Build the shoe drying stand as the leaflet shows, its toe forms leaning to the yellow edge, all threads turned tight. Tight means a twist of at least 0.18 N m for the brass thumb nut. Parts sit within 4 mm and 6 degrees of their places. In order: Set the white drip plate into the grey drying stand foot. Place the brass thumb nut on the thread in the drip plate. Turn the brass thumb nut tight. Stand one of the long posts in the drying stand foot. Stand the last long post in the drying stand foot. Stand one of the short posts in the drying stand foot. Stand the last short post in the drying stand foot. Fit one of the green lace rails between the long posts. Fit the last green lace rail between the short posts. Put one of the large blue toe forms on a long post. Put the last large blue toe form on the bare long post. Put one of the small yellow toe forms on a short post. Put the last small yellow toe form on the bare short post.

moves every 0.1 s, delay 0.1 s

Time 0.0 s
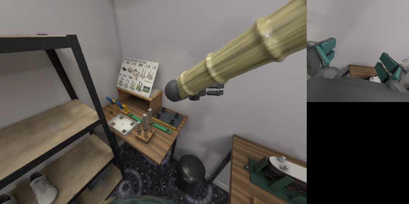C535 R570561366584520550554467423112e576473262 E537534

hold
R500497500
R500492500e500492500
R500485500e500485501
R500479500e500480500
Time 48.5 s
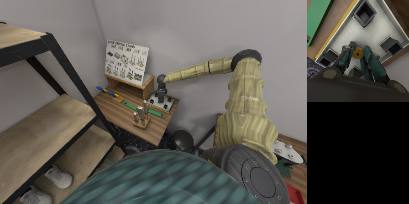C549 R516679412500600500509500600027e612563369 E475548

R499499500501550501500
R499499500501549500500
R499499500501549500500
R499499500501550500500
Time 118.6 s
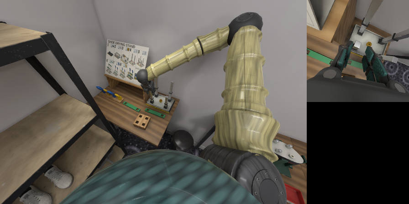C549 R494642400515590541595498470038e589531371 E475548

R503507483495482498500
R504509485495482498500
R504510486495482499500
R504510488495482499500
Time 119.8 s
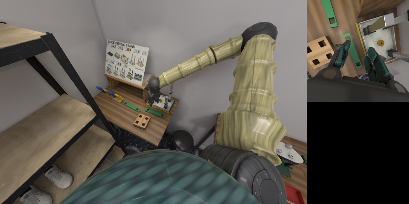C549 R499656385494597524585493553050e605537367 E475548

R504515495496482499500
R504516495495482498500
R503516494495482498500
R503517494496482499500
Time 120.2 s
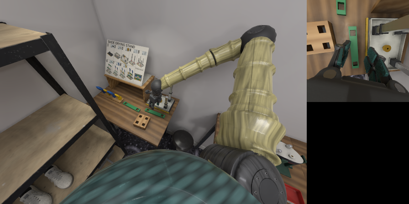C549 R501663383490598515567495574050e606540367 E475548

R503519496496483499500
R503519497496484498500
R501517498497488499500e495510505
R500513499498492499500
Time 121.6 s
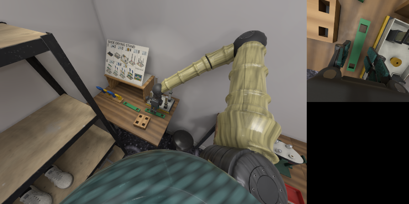C549 R502674381490599504541500591050e604545370 E475548

R498517499
R499518500
R499515500
R499511500
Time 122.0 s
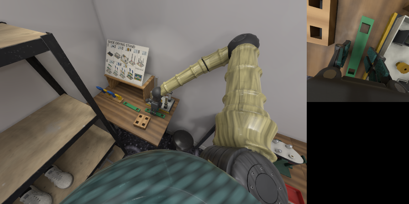C549 R501682381490599504541500591050e600548372 E475548

R500506499
hold
hold
R500500500500500500470
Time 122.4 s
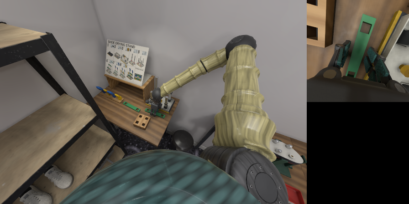C549 R501684381490599504541500591050e599550373 E475548

hold
hold
hold
hold
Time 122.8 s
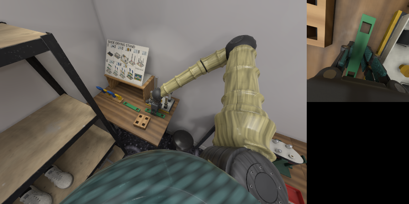C549 R501685381490599504541500591031e599550373 E475548

hold
R499488500
R499476500
R501464501
R502455503e520482485
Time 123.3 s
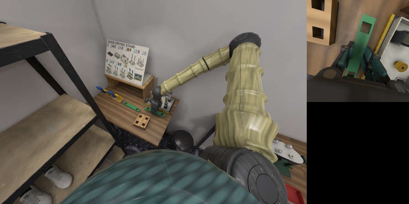C549 R502678381490599504541500591031e601547372 E475548

R503450507
R505449510500501500500
R506450513
R507450515
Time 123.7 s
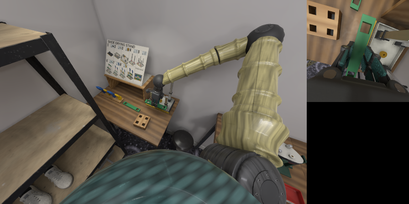C549 R504656385489599505542500591031e610538364 E475548

R508451518499501499500
R509452521
R509454525
R510457528500501500500
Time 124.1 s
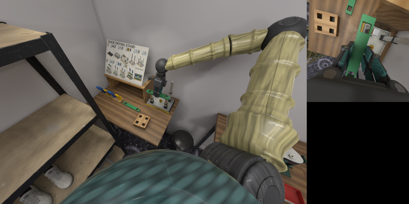C549 R507634393490599504542501591031e618532357 E475548

R512460532e508496492
R513463535501501499500e504497495
R516469538
R518477539
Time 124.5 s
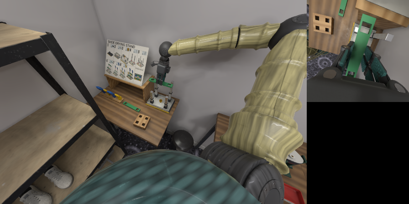C549 R513617408490599505544500590031e622530353 E475548

R518493534
R516507528
R510513517500501500500
R503513506
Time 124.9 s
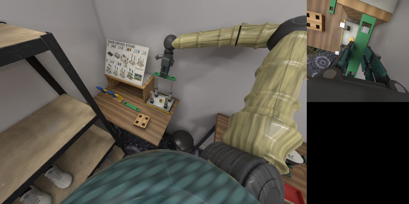C549 R520616422490599504544501590031e623531353 E475548

R500508500
hold
hold
hold
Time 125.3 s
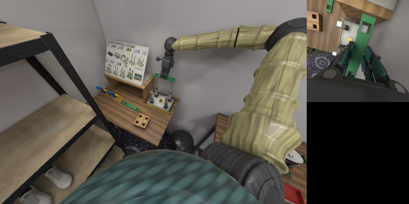C549 R521619423490599504544501590031e622532354 E475548

hold
R499501499
R499503499
R500504499
R500505499
R500505499
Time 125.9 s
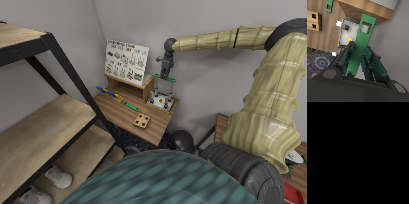C549 R521620423490599504544501590031e622533354 E475548

R499505499
R499505499
R499505499
hold
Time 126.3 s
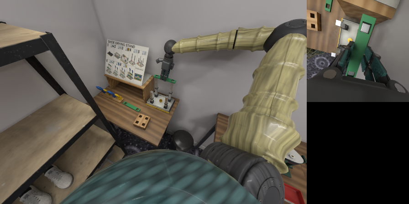C549 R521622423490599504544501590031e622533355 E475548

R500501499
hold
hold
hold
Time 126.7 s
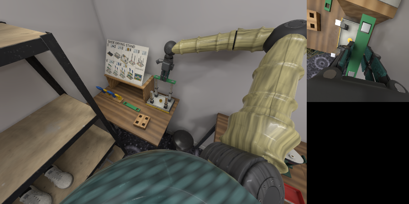C549 R521623423490599504544501590031e622534355 E475548

R499508500
R499518500
R500524500
R500524500
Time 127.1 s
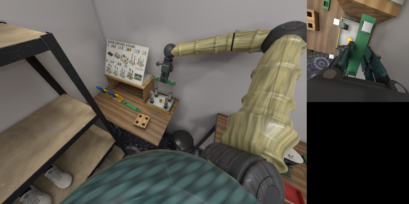C549 R521629423490599504544501590031e622535356 E475548

R500524499
R499525499
R499525499
R500524499
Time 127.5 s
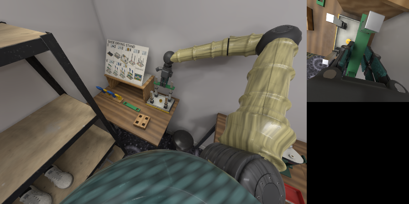C549 R521640423490599504544501590031e620538358 E475548

R500520499
R500516499
R499513500
R499511500
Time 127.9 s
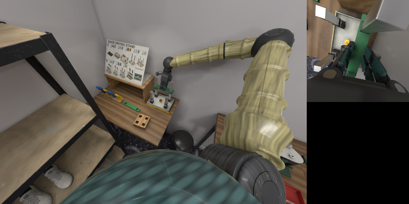C549 R521649423490599504544501590031e618541360 E475548

R500506499
hold
hold
R499501499500499500500
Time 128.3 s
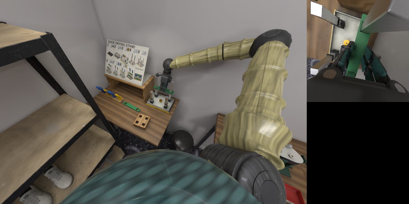C549 R521651423490599504544500590031e618542361 E475548

hold
R500501500
R499500500
hold
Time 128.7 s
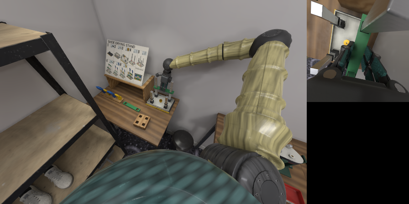C549 R521651423490599504544500590031e617542361 E475548

hold
hold
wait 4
R499499500500500500515
hold
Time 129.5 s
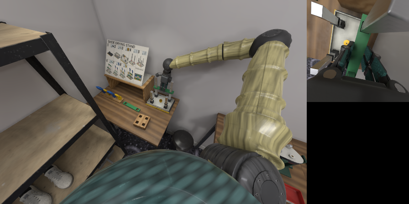C549 R520651423490599504543500590031e617542361 E475548

hold
R500500499
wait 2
R499498500
R500490499
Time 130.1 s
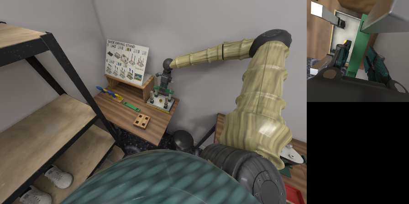C549 R521651423490599504543501590046e617542361 E475548

R499481497
R492474488501501501500
R484472478501501502500
R476478469502501503500
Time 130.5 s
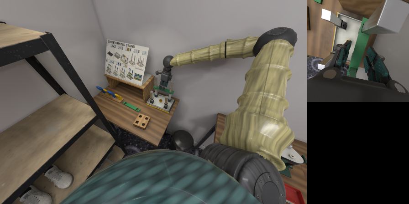C549 R519644421489599505544500590046e619539359 E475548

R469488465502501504504
R463496465502501505500
R460500469502501505500
R457503472503501505500
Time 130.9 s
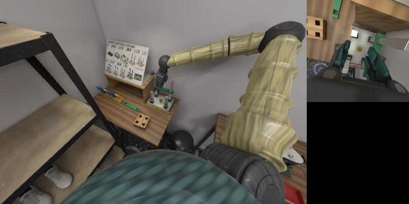C549 R507638406483598509546500589050e618535358 E475548

R455505475503501506500
R454509479503501507500
R454514484503501507500e468501518
R454519492503501506500e464505520
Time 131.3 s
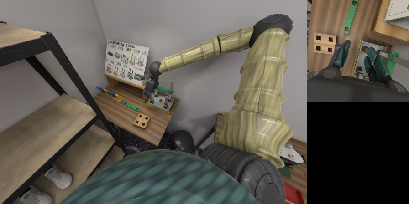C549 R488640395476596513547500588050e607531364 E475548

R454522498503501506500e460508521
R455526503503502507500e460514521
R457527508504502507500
R460530510504501506500
